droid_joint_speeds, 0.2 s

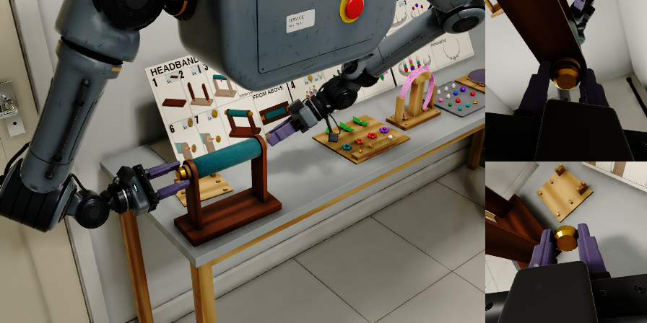R joints 1 58 -49 89 -21 24 42, 353 -235 120, 33 79 -51, 79 -53 -31, 29. L joints 2 32 -34 74 -68 40 126, 276 79 173, -2 -100 0, 80 -2 60, 38. Torso joints 620. Base. Camera -713 546 909, 70 -45 -55, -56 -83 -3

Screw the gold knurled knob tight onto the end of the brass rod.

[0.05, 0.00, -0.21, -0.28, -0.01, 1.15, -0.77, 1.00, 0.00, 0.00, 0.00, 0.00, 0.00, 0.00, 0.00, 0.59, 0.000, 0.000, 0.000, 0.00]
